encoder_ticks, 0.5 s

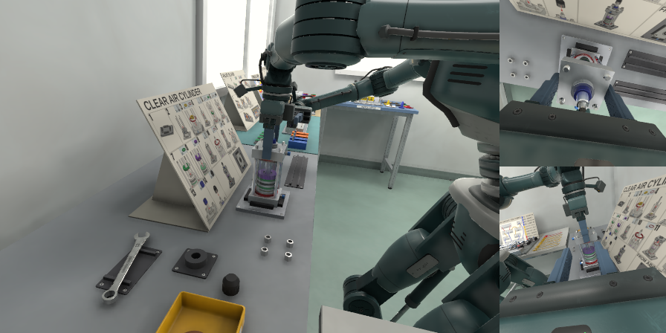R joints 29 68 -51 86 -12 70 -111, 424 -256 967, 12 99 -1, 99 -12 0, 40. L joints 89 2 -98 79 90 -82 -105, 447 -64 928, 1 1 -100, -5 -100 -1, 75. Torso joints 411. Base. Camera 376 608 1143, 16 -92 -37, -98 -20 7
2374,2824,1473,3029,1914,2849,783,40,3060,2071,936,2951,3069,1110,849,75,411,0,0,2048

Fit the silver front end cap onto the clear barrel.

2374,2824,1473,3030,1914,2848,784,40,3058,2079,935,2961,3067,1110,868,65,410,0,0,2048
